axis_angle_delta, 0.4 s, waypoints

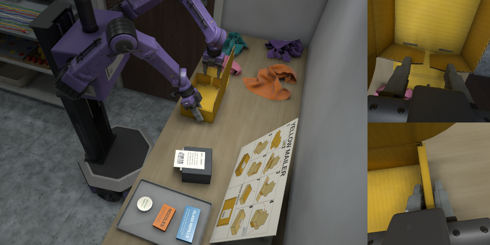R 540 -89 829, 53 -20 -83, -12 -98 16, 21. L 550 150 883, 0 0 -100, -99 13 0, 57. Base. Camera 634 -915 1766, -13 63 -76, 98 22 1

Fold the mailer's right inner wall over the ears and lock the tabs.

right position: 0.2 0.0 -1.3; rotation: -0.91 0.40 -0.11 1.2; gripper: 1.9
left position: 0.2 0.0 -0.3; rotation: 0.67 0.66 0.34 0.2; gripper: 5.8
base: 0.0 0.0 0.0
